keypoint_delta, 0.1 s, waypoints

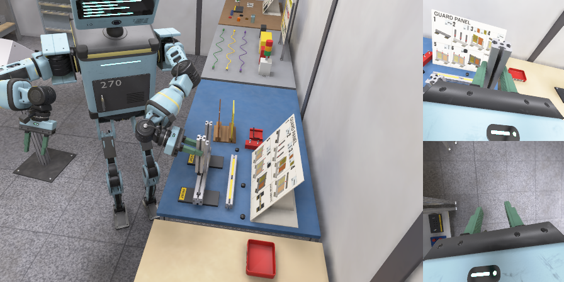R -610 814 906, -18 88 -44, -98 -21 -2, 48. L 6 753 883, 96 26 -11, -12 0 -99, 30. Base. Camera 1043, 4 63 78, 100 -6 0

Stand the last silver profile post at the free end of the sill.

R500499499501501502501502502 L500585501503501528496501469 B500500500
